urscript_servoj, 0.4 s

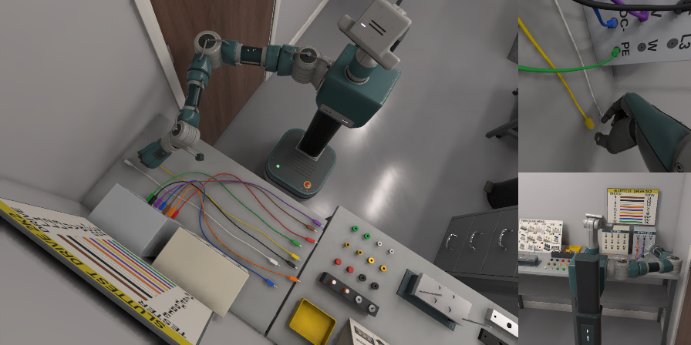R joints 83 70 -88 95 34 -69 23, 601 -483 45, 1 -68 -74, 100 0 1, 10, tips 15 29 125, 15 64 125, 6 44 74, -10 40 66, -22 40 59. Torso joints 598. Base. Camera 704 -1 1003, -28 -11 -95, -55 84 6
servoj([1.4494, 1.2183, -1.5277, 1.6608, 0.5901, -1.2060, 0.4019])
rq_move(229)
set_thumb([0.015, 0.029, 0.125])
set_index([0.015, 0.064, 0.125])
set_middle([0.006, 0.044, 0.074])
set_ring([-0.010, 0.040, 0.066])
set_little([-0.022, 0.040, 0.059])
set_torso([0.598])
set_base([0.000, 0.000, 0.0000])

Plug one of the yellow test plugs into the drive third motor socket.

servoj([1.4170, 1.2073, -1.5345, 1.6283, 0.5712, -1.1606, 0.4150])
rq_move(228)
set_index([0.015, 0.064, 0.126])
set_little([-0.021, 0.039, 0.059])
set_base([0.000, 0.000, -0.0005])
